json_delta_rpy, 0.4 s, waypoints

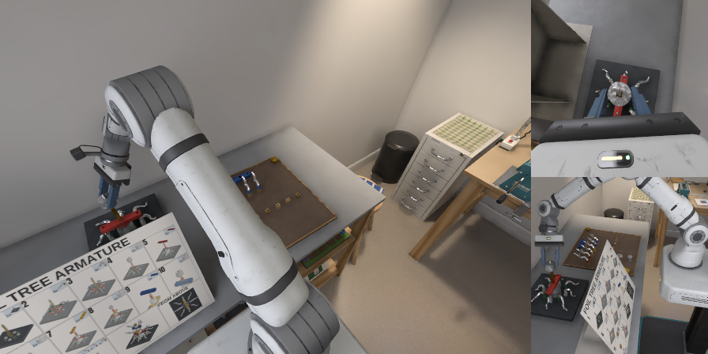R 645 217 195, -13 52 -85, 97 25 1, 41. Base. Camera -10 105 781, 57 -39 -72, -57 -82 0

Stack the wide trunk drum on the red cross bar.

{"arm": {"position": {"x": 0.8, "y": -1.6, "z": -73.0}, "rotation": {"roll": -0.2, "pitch": 0.2, "yaw": 0.0}, "grip": 0.34}, "base": {"forward": 0.1, "left": 0.0, "turn_left": 0.0}}
